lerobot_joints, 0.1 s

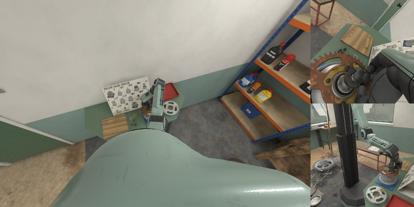R joints 18 32 58 31 -99 -104, 623 -81 140, 0 -9 -100, 3 100 -9, 0, tips 22 41 129, 24 69 130, 8 52 88, -14 49 78. Torso joints 826. Base. Head -14 58. Camera 97 -17 993, 52 -13 -84, -24 -97 0
{"j1.pos": 18.2, "j2.pos": 31.8, "j3.pos": 58.4, "j4.pos": 30.9, "j5.pos": -98.5, "j6.pos": -104.2, "grip.pos": 0, "thumb_x.pos": 22.3, "thumb_y.pos": 40.9, "thumb_z.pos": 128.5, "index_x.pos": 24.5, "index_y.pos": 68.5, "index_z.pos": 130.3, "middle_x.pos": 8.0, "middle_y.pos": 52.2, "middle_z.pos": 87.9, "ring_x.pos": -13.7, "ring_y.pos": 48.8, "ring_z.pos": 78.0, "t1.pos": 826.4, "forward.pos": 0.0, "left.pos": 0.0, "turn_left.pos": 0.0, "pan.pos": -13.9, "tilt.pos": 57.7}

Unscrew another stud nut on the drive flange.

{"j1.pos": 15.9, "j2.pos": 38.0, "j3.pos": 47.3, "j4.pos": 26.5, "j5.pos": -103.6, "j6.pos": -123.1, "grip.pos": 0, "thumb_x.pos": 23.1, "thumb_y.pos": 49.6, "thumb_z.pos": 124.7, "index_x.pos": 25.4, "index_y.pos": 61.7, "index_z.pos": 126.7, "middle_x.pos": 8.0, "middle_y.pos": 52.1, "middle_z.pos": 84.0, "ring_x.pos": -13.7, "ring_y.pos": 48.5, "ring_z.pos": 74.9, "t1.pos": 826.4, "forward.pos": 0.0, "left.pos": 0.0, "turn_left.pos": 0.0, "pan.pos": -13.9, "tilt.pos": 57.7}
